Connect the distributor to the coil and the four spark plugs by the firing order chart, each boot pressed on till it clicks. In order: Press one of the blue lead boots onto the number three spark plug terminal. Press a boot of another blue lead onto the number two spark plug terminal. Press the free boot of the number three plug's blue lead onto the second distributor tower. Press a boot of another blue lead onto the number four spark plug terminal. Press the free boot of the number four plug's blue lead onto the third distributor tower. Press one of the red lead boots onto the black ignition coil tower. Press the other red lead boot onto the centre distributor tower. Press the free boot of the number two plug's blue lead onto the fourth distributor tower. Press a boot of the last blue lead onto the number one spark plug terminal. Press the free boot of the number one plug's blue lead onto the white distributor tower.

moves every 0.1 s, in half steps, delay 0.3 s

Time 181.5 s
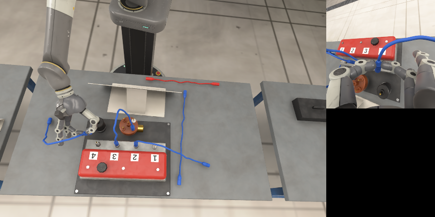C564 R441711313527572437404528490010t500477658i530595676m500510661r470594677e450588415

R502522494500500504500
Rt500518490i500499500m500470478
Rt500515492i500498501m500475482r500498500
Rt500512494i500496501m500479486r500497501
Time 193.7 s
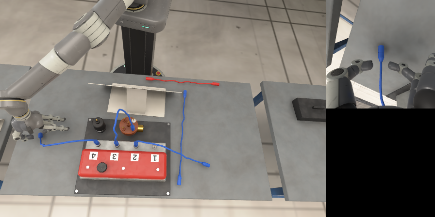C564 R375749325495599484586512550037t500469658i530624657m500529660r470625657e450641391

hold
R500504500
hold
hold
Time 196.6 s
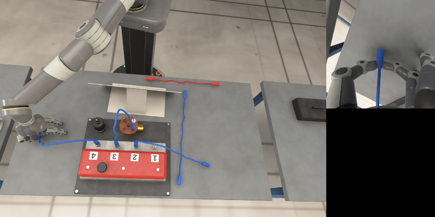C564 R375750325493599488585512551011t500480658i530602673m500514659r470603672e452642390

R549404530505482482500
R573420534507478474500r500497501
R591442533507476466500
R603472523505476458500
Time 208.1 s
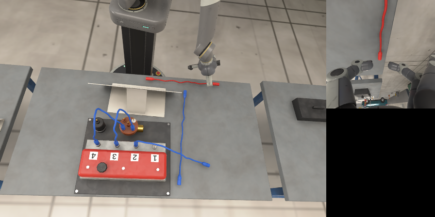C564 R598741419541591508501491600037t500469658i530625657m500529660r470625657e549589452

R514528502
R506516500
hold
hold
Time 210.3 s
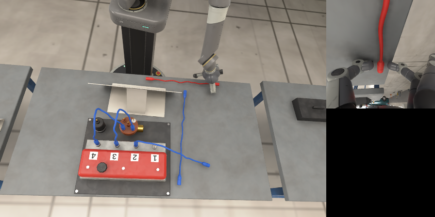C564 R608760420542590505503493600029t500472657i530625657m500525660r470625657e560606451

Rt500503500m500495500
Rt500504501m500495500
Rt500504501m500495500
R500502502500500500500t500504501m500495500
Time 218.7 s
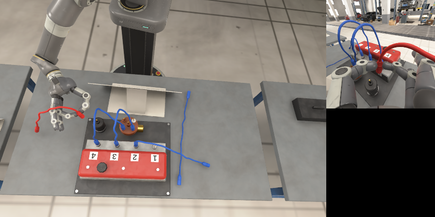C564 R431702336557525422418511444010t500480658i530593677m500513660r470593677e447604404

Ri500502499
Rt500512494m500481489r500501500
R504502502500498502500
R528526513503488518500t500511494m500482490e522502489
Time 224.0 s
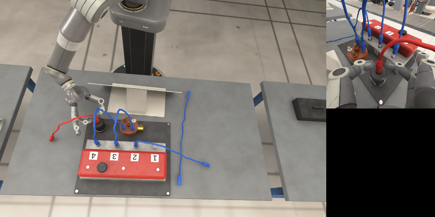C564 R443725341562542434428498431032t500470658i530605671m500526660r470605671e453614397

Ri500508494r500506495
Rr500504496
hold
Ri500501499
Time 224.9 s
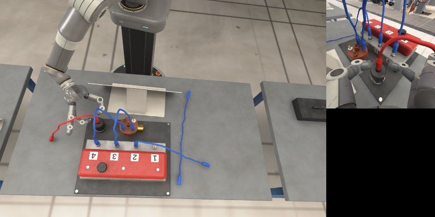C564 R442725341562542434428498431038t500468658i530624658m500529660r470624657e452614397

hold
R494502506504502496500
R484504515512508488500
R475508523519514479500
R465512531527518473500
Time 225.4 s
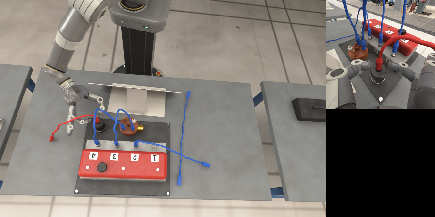C564 R442726342562542434427500431038t500468658i530623659m500529660r470624657e452614397

R457516539527516473500e470524501
R451518546519512479500e460526505
R443512546514510488500e458516511
R435496542512510496500e464500515
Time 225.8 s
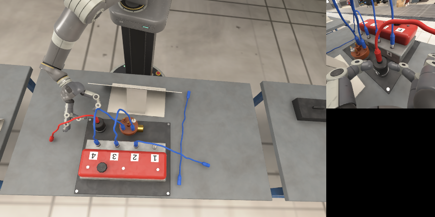C564 R435728349562543434422525443038t500468658i530623659m500529660r470624657e447617398

R437468526516516499500e498474510
R446440502526526501500e550450500
R461422483534532501500e588436495
R475416475536536501500e608436494
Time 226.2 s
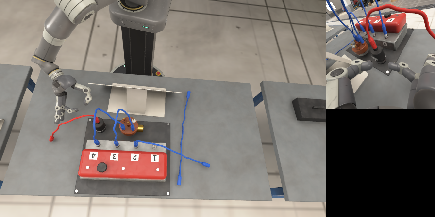C564 R421727357558546433419536454038t500468658i530623659m500529660r470624657e441617400

R481418473534538501500e614444498
R487420474530538501500e612454504
R497416480528540499500e610458512
R506412486524544495500e609460518
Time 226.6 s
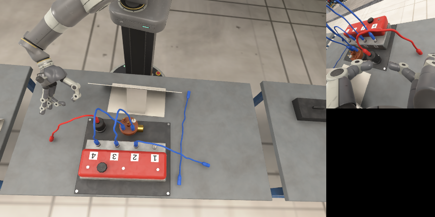C564 R413710353541564435411544488038t500468658i530623659m500529660r470624657e462604399

R520416493522546489500e605468523
R536426503521548481500
R552438506523548477500
R568448508523546473500
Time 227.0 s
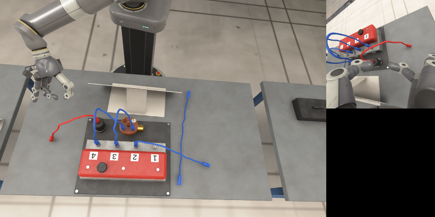C564 R414692351523575438416547526038t500468658i530623659m500529660r470624657e485595403

R580460507525544473500e599504529
R590470509527542473500e603516529
R596480513529538477500e603522533
R601488517527534483500e603530537
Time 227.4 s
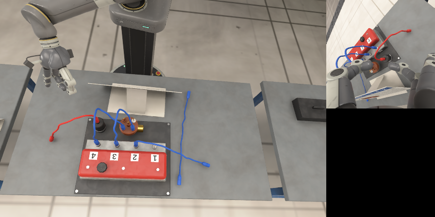C564 R427680353517582445442553562038t500468658i530623659m500529660r470624657e508593409

R605494523528534489500e607542542
R609500526526532493500e608550551
R611508528526530495500e608560556
R613514532526530499500
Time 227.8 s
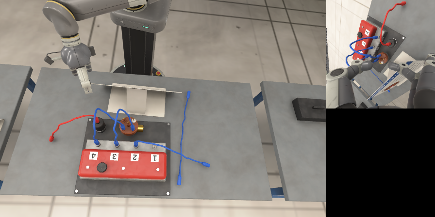C564 R448677357514590459470544585038t500468658i530623659m500529660r470624657e531600417

R611522532524530503500
R607530533520526505500
R589536529516520505500
R565540522512516504500
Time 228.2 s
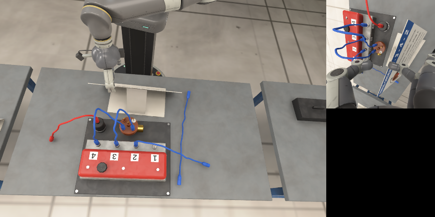C564 R472680364505596473493527596038t500468658i530623659m500529660r470624657e555616431

R541540515508510502500
R522534507506504500500
R510524504
hold
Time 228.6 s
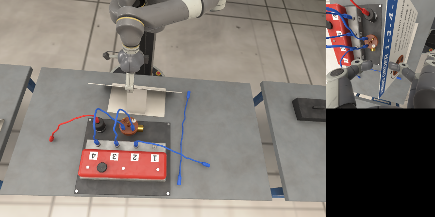C564 R487688369499598481505519598038t500468658i530623659m500529660r470624657e566631442

hold
hold
R500510500
R500518500
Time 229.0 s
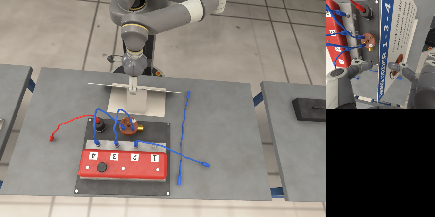C564 R488691370499598483505517598038t500468658i530623659m500529660r470624657e566632442

R498524500
R500528502
R500530510
R501526518
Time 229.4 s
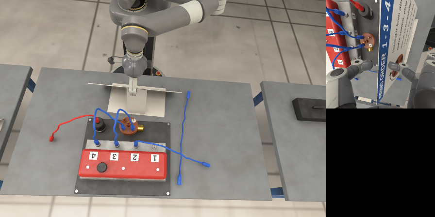C564 R488695369499599483505517598038t500468658i530623659m500529660r470624657e566635442

R501514528
R501504536
R499500540
R499500540t500501500
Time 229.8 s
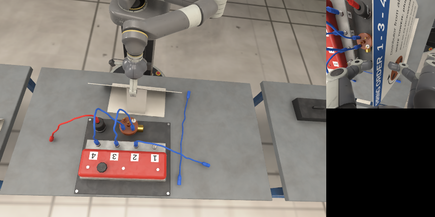C564 R489700373499598483505517598038t500468658i530623659m500529660r470624657e568638444

R501500538
R501500538t500502499
R501500540e509502526
R499500538
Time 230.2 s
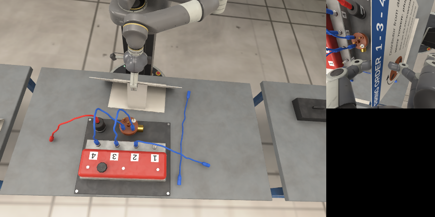C564 R489700382499598482505518598038t500468658i530623659m500529660r470624657e570637450

R499498534t500502499
R499498530
R501500526
R501500520
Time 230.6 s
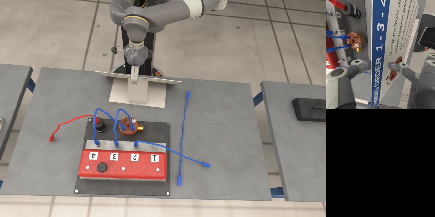C564 R489700390499598483505518598037t500468658i530623659m500529660r470624657e572637456

hold
hold
R500500500
hold
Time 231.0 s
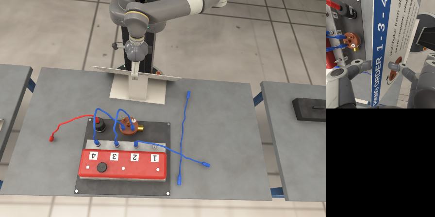C564 R489700394499598483505517598037t500469658i530623659m500529660r470624657e573637459

R500494500
R496472494500502500500
R488448486500502502500
R471434471502504504500
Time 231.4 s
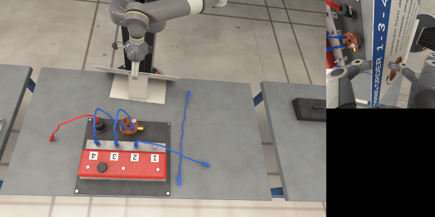C564 R489700394499599483505517598037t500469658i530623659m500529660r470624657e573636459

R453432458502506506500t500499501
R428444442504508510500
R412460437504508512500
R404476433504506510500
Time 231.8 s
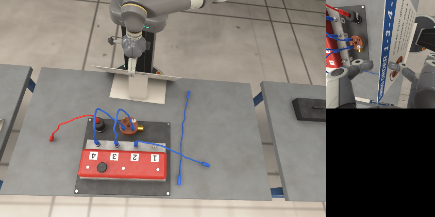C564 R483686388496599484508516598036t500470657i530623659m500529660r470624657e569627452

R402490433504506508500
R402500435504504506500
R404506435504500504500
R406510437502498500500
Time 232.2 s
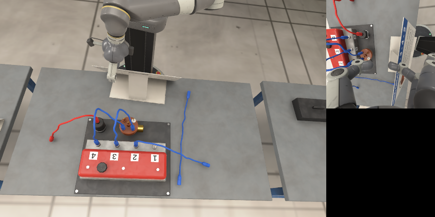C564 R462680374489599489512512599037t500469658i530623659m500529660r470624657e556623429

R410514439502496498500
R412518443502494496500
R414522443502494494500e402504433
R416526443500496492500e398508439
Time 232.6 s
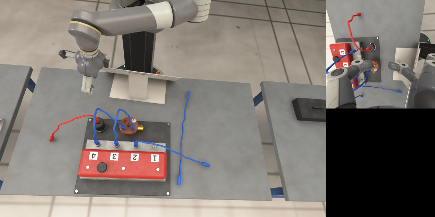C564 R441682360489599493511508599037t500469658i530623659m500529660r470624657e537620410

R416532445500498492500e394512445
R414536445498500490500e392520451
R414544445496502490500
R414554445494506490500
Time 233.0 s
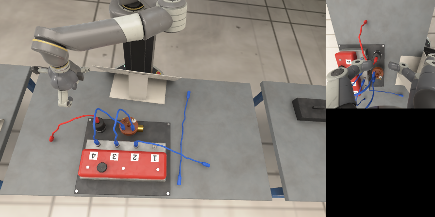C564 R422687348495600496508505600037t500469658i530623659m500529660r470624657e513621396

R414564447494508490500
R418576451492508488500
R427590456487508482500
R439602464485504478500e386562496
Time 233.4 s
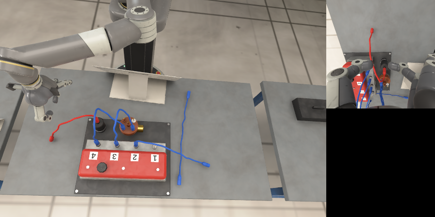C564 R403698336503600495512505599037t500469658i530623659m500529660r470624657e487629388

R449610472485500476500e390568506
R465612479485500476500e404564513
R479606485487498480500
R492588488492498486500
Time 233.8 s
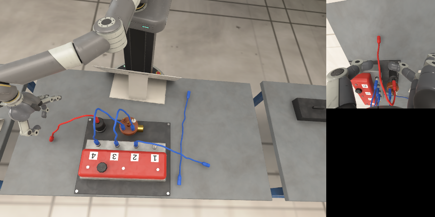C564 R389719328518598488516509598037t500469658i530623659m500529660r470624657e461642388

R500570492494500492500
R504552496496500496500
R506536498
R504518498
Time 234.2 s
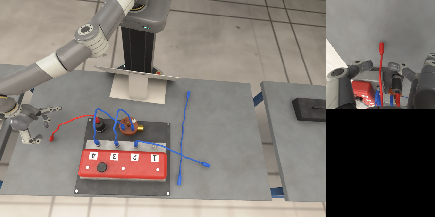C564 R386738325529594483516513598037t500469658i530623659m500529660r470624657e446653391

R502508500498500500500
hold
hold
hold
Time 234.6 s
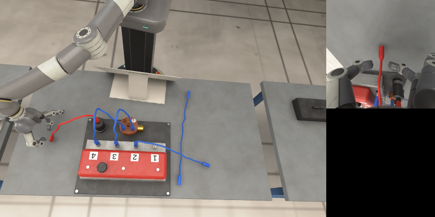C564 R387743325529594482516514598037t500469658i530623659m500529660r470624657e446655392

R504514498500500502500
R508528498500500506500
R510534498498500506500e528520493
R510534498498500506500
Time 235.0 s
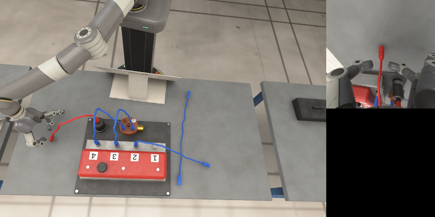C564 R387744325529594481516514598037t500469658i530623659m500529660r470624657e446656392

R508530498
R506524498
R502512498
hold
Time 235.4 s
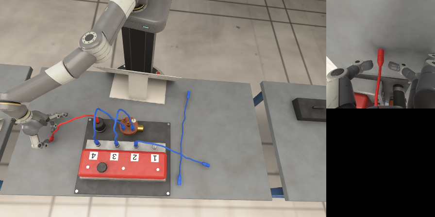C564 R389752324525595481516515598037t500469658i530623659m500529660r470624657e450660391

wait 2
Rt500505500i500502498m500495500
hold
Rm500495500
Rt500503500m500495500
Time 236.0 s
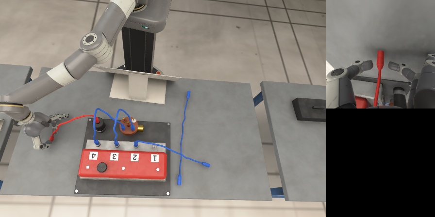C564 R389753324525595481516516598037t500469658i530623659m500529660r470624657e450661391

Rt500503500m500495500
Rm500495500
Rt500503499m500495500
Rt500504499m500495500
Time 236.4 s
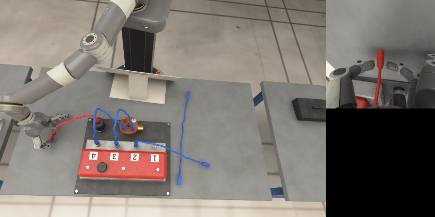C564 R389753324525595481516516598026t500474658i530622660m500523660r470624657e450661391

Rm500495500
Rt500504500m500495500
Rt500502499m500495498r500500501
Rt500509495i500499500m500485491r500496504
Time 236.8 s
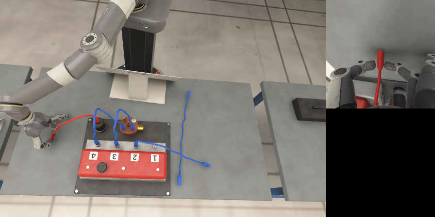C564 R389753324525595481516516598017t500477658i530622660m500517660r470624657e450661391

Rt500515490i500496503m500475482r500493506
Rt500517489i500493506m500473480r500493506
Rt500518490i500494505m500472481r500492506
Rt500517491i500495504r500492506
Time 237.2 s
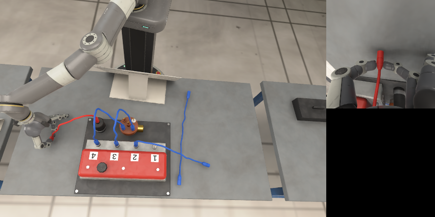C564 R389753324525595481516516598012t500479657i530620661m500515660r470623658e450661391

Ri500494504r500492506
Rm500471481r500492505
Rr500492505
R504488500i500494504r500492505
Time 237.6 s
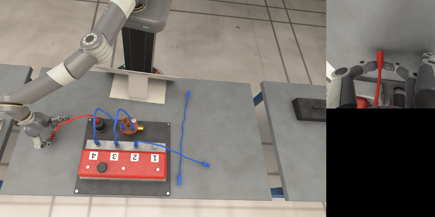C564 R389753324525595481516515598011t500480656i530613667m500515659r470614666e450661391

R506464504496502500500i500493504r500492505
R510446508492502500500
R516440511488500502500i500496502
R522442513486502502500i500495503e562452486
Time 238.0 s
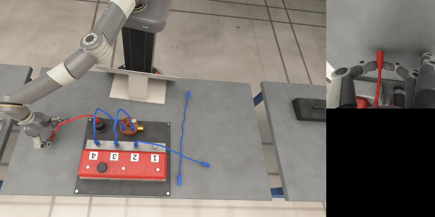C564 R390751324525595481516515598011t500480657i530608670m500515660r470604672e453658390

R527444515484502503500i500494503
R531446519482502503500
R535448523480502501500
R539448525478504501500i500497501m500471480
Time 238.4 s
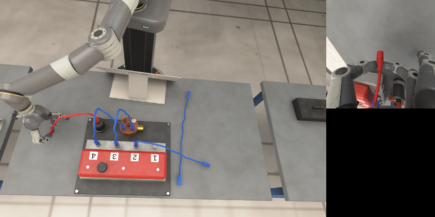C564 R393738326523593471517526595011t500480657i530602673m500515660r470600675e466646387

R541448527476504501500e558446506
R547448528474504501500e556446510
R549448530472504499500i500498501e550442514
R553446534468506497500e545440519
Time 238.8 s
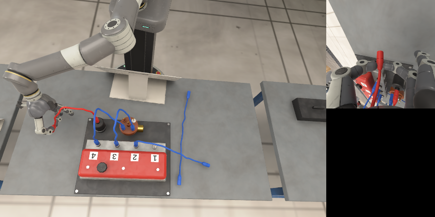C564 R401726331520587455519542589011t500480657i530597675m500515660r470600675e480633387

R557442536466506495500
R565436536464508493500
R571430538462510489500
R577424539463514481500e531428539
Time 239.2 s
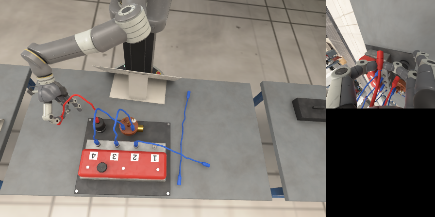C564 R413714338518574435523561575011t500480657i530595676m500515660r470600675e491620391

R581418535467520471500e537428545
R583424525479522465500
R581438515493524460500
R574456510505524460500
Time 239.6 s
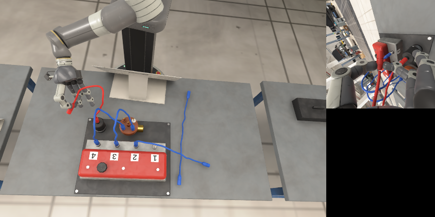C564 R429697346516551415537577553011t500480657i530594677m500515660r470600675e500603400

R568472504513522466500
R564486500519520469500e574468572
R564496498523520469500
R566504496525522471500
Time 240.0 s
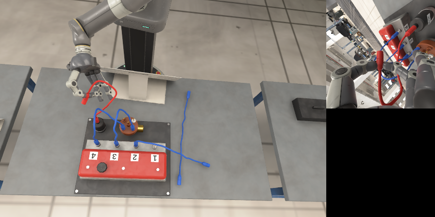C564 R446685349512544411566564540011t500480657i530594677m500515660r470600675e515590415

R566510494529524473500
R566518492531526473500
R562528490531528473500e542496549
R560540484531530475500
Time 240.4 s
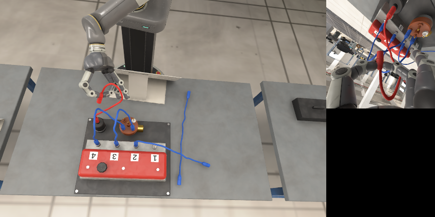C564 R460685349509557418584539537011t500480657i530594677m500515660r470600675e529585431

R557556476529534475500
R551576472525536477500
R541594469519534481500
R529594471514526486500e529566455
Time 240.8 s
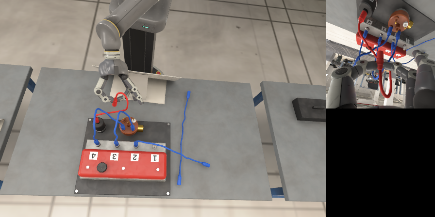C564 R473693346506573432596514523011t500480657i530594677m500515660r470600675e537586438

R515576479508516492500e521560459
R506554488e513546472
R502536494500502498500t500518490e507534480
R500522496
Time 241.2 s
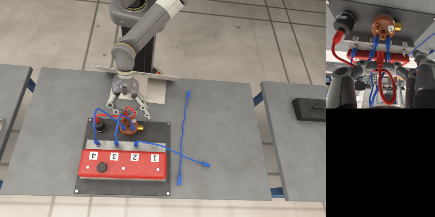C564 R481713340502581441600499502011t500480657i530594677m500515660r470599675e542599429

hold
R500502500
hold
hold
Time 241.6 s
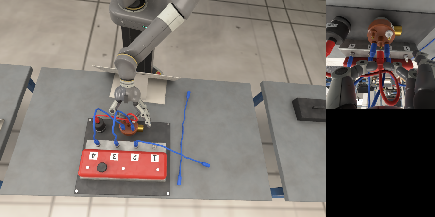C564 R482720338501581441600498499011t500480657i530594677m500515660r470599675e543604426

hold
R500508502
R502516502
R502520502
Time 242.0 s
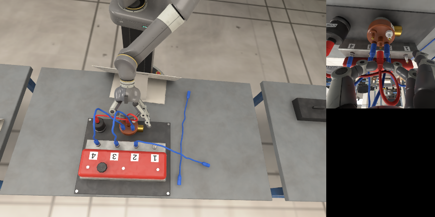C564 R482720338501581441600498500011t500480657i530594677m500515660r470599675e544604426

R500516500
R498512504
R498510508
R500510506
